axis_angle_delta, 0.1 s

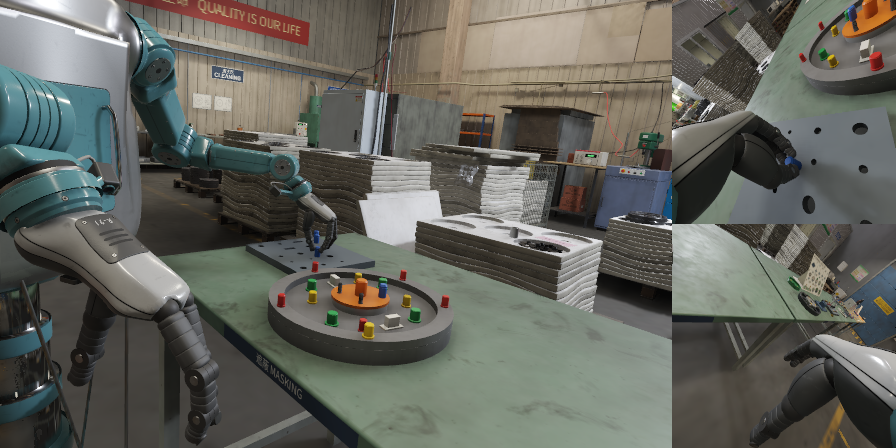R 473 -206 137, 0 0 -100, 100 0 0, 96, tips 15 -12 123, 21 106 124, 4 106 125. L 315 566 45, 0 0 -100, -97 -22 0, 8, tips 15 -34 124, 24 -57 125, 6 -56 125. Base. Camera 693 -434 342, -31 93 -21, 94 34 9

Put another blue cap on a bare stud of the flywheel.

right position: 0.0 0.0 0.0
left position: 0.0 0.1 1.1; gripper: 0.0; thumb: 0.1 -0.9 -0.2; index: -0.1 0.4 -0.1; middle: 0.0 0.5 -0.2
base: 0.0 0.0 0.0
